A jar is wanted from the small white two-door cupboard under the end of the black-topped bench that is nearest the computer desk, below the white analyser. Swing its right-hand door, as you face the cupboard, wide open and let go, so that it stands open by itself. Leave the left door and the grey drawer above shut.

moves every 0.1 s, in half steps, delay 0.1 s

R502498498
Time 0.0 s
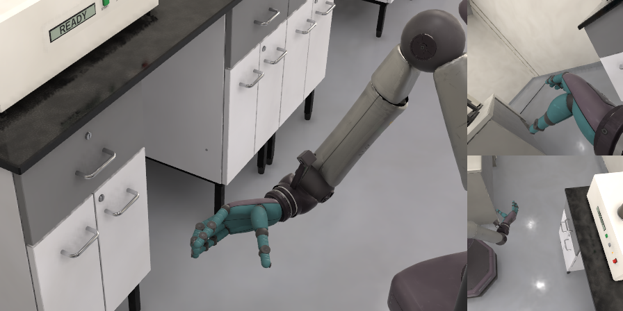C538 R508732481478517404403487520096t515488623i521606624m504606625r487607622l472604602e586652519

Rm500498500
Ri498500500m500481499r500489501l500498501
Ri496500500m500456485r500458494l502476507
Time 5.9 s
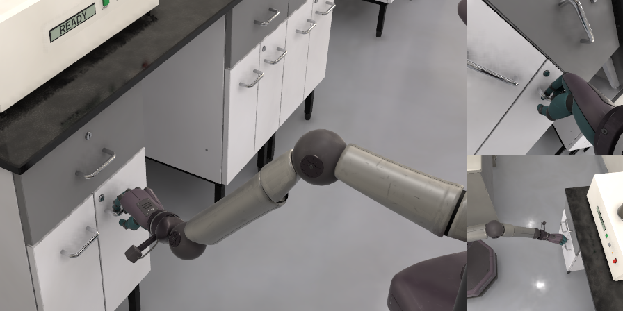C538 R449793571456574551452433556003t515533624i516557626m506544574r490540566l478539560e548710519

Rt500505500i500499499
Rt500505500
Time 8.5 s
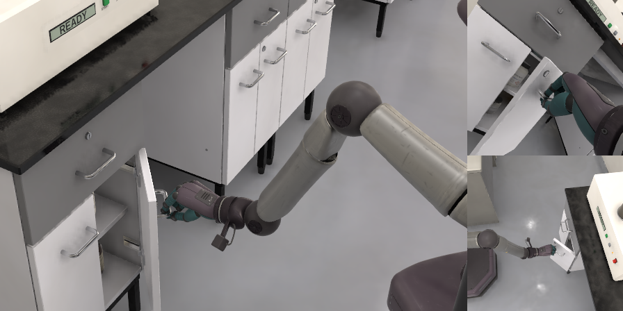C538 R479793575439574528432433530000t512545622i517551624m506545563r490543556l478542551e568694539

R585494575500452500500t508528485i506471483
R577496580500456500500t508530483i506470481
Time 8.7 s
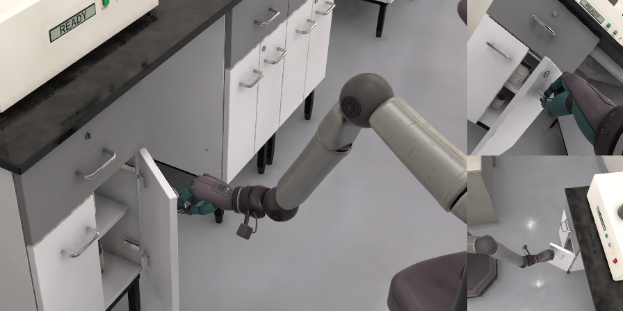C538 R486793580436574520429433521000t511545622i517551624m506545563r490543556l478542551e574695545

R563496580498460500500
R551496575500464500500
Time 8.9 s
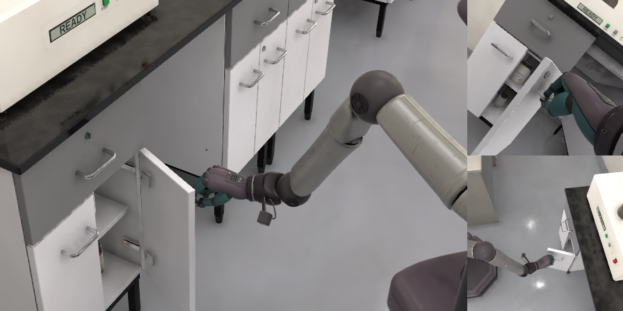C538 R492793586434574511427433512000t511545622i517550624m506545563r490543556l478542551e578698548

R538496565500470498500
R528496554500476498500
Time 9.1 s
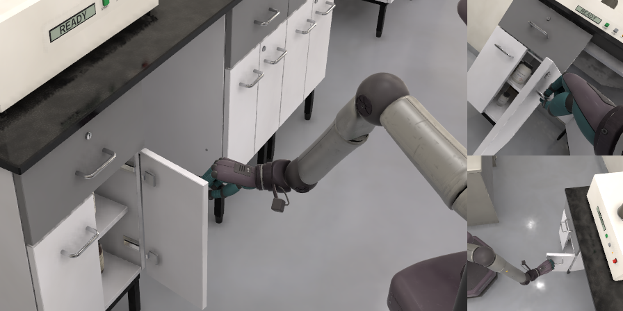C538 R495793592433574505426433505000t509545622i518550624m506545563r490543556l478542551e580702551

R519496539500482500500
hold
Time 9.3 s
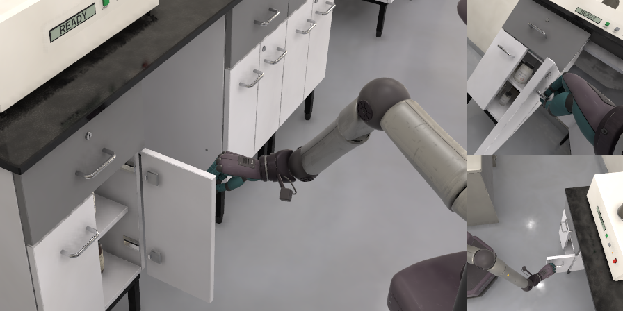C538 R497793595433574501426433502000t509546622i518550624m506545563r490543556l478542551e580704551

hold
hold
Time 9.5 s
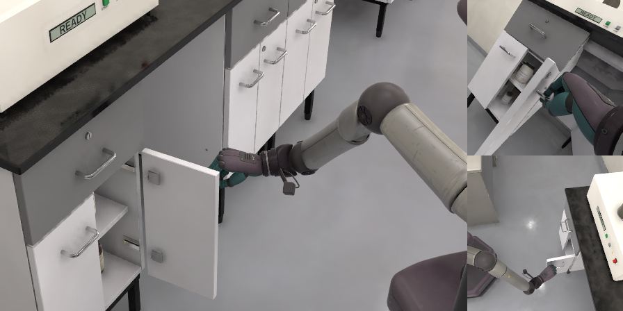C538 R498793597433575498426433498000t509546621i518550624m506545563r490543556l478542551e581707552

hold
hold
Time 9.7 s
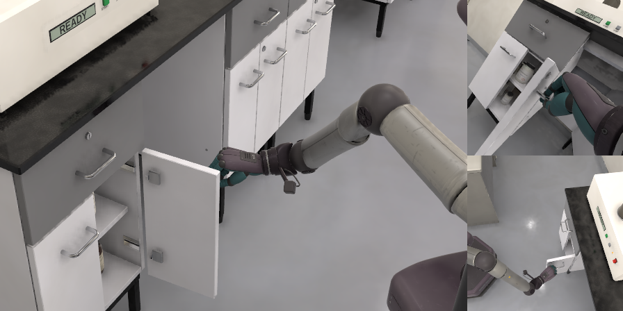C538 R498793597433574497426433498000t509547621i518550623m506545563r490543556l478542551e581707552

R508494501t506515494i503484493
R508492501t500499500i500499500
R510492501t501498500i501502500
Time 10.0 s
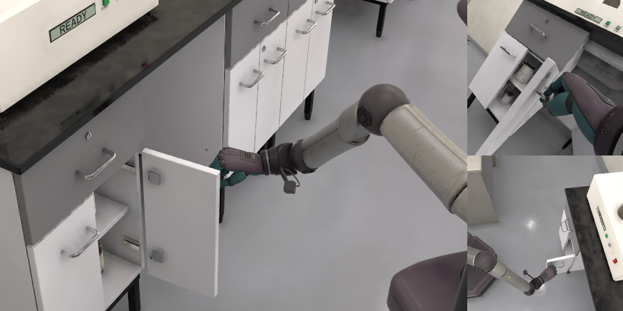C538 R498793598433574497426433498000t508546622i517551624m506545563r490543556l478542551e581707552

R508492499t501497500i501502499
R506492499t502488501i499509499m500500502r500499502l500499501
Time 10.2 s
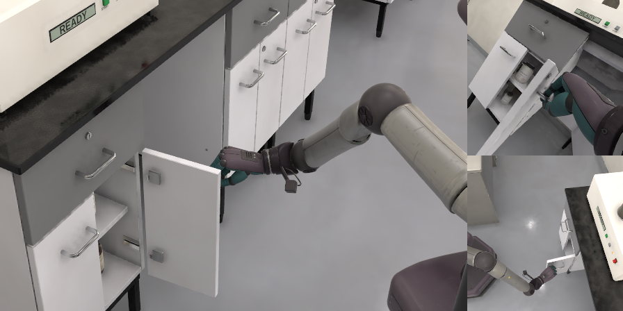C538 R499793598433574497426433498000t508544622i517554625m506545563r490543556l478542551e581707552

R506492499t505471502i499524500m500499506r500497503l501497503
R512484499502504500500t505462502i498540499m500499504r500498506l501498505
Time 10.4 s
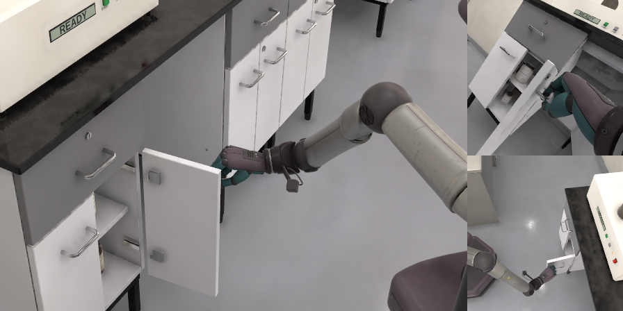C538 R500792598433574498426433498001t510537623i517560624m506545564r490542557l478541552e582706552

R520476500500506500500t504461501i499540499m500498505r500499504
R536460504500512500500t502473499i499526498m500500506l500500502
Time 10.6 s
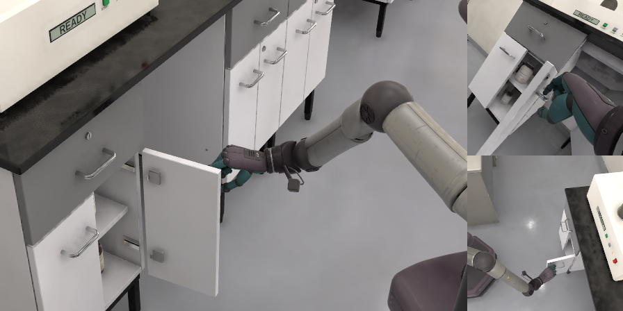C538 R500792598433574498426433498029t513518624i516579625m506544568r490540560l479539554e582705552

R554448507500514500500t501483498i500511499m500500506r500500502l500501503
R571436509500518500500
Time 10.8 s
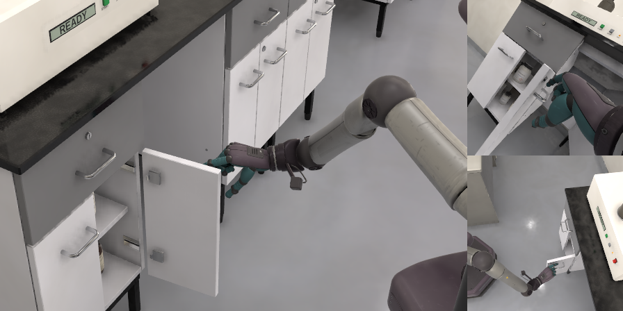C538 R502789598433574500426433500063t514495625i515603624m506543571r490540562l479539556e583701552

R588430509500520500500r500500502l500500502
R597432502500520500500r500500502l500500501
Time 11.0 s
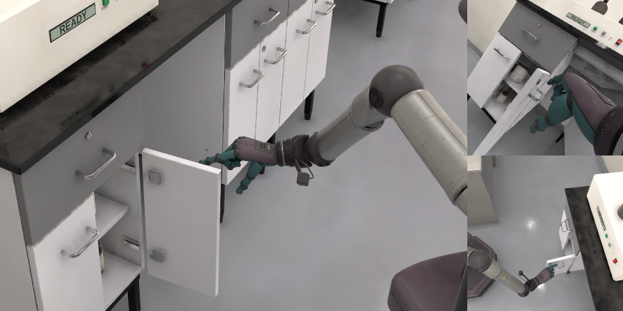C538 R509783599433574504426433505072t515488623i515606624m506544574r490540563l478540558e587691552

R601436494500518500500r500500502
R599444484500514500500r500500502l501500501
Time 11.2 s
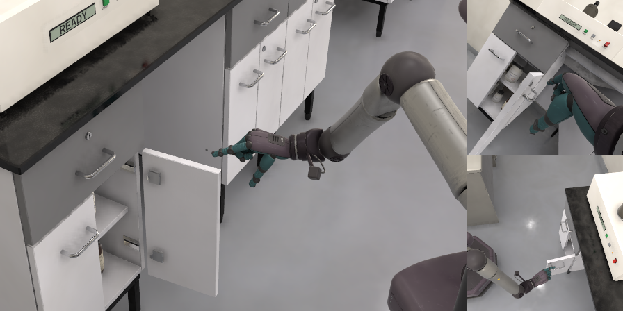C538 R517778600434574508426433509072t515488623i515606624m506544574r490540564l478540559e591684550

R591452479500512500500
R578462475500510500500
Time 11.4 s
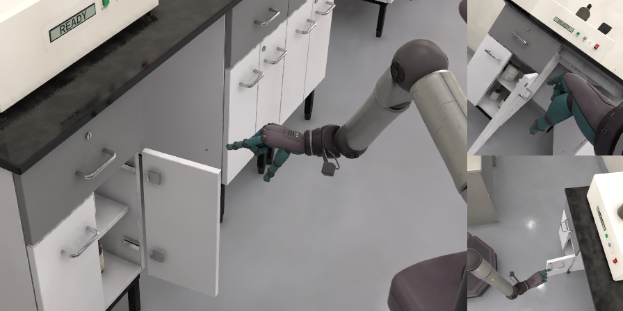C538 R523774599434574510427433512072t515488623i515606624m506544574r490540565l478540559e593681550

R563470476500508500500
R540480483
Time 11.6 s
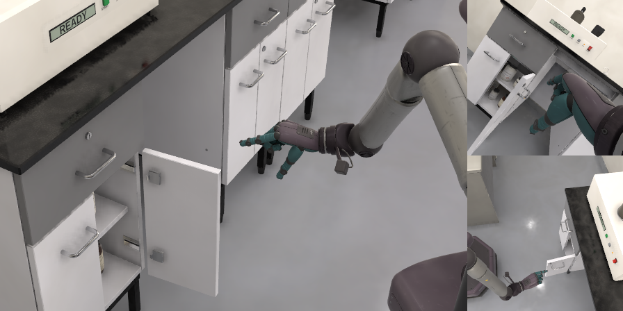C538 R531770596434574513427433514072t515488623i515606624m506544574r490540566l479539559e598674547

hold
R509496495
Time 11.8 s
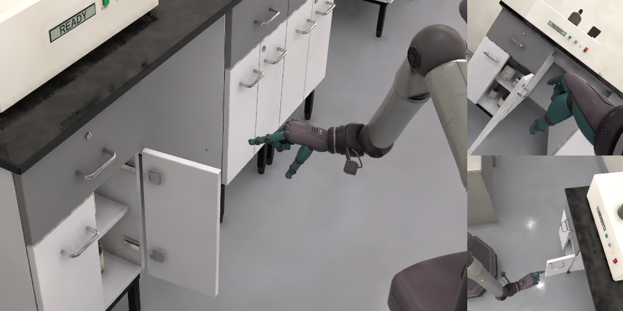C538 R534769595435574514427433515072t515488623i515606624m506544574r490540566l479539559e599672547

R504498499
hold
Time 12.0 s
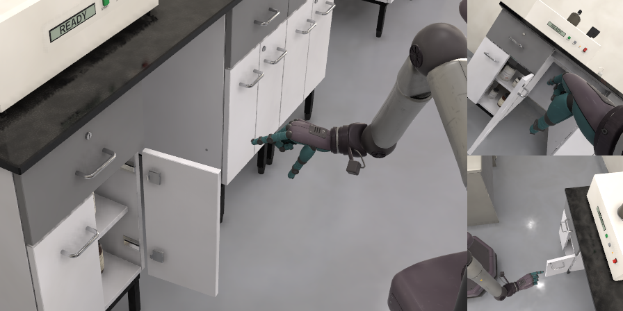C538 R534769595435574514427433515072t515488623i515606624m506544574r490540566l479539559e599672547

hold
hold
